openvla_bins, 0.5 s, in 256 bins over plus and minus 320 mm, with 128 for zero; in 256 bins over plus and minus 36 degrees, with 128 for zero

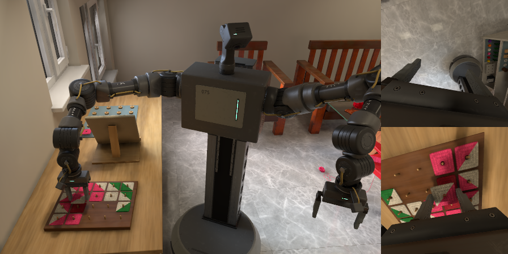R -456 285 1211, -1 86 51, -100 1 -4, 55. L 455 288 932, -1 86 51, -93 -19 31, 110. Base. Camera 947, 1 -86 -51

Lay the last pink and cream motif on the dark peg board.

146 144 113 128 128 128 93 128 128 128 128 128 128 255 128 128 128
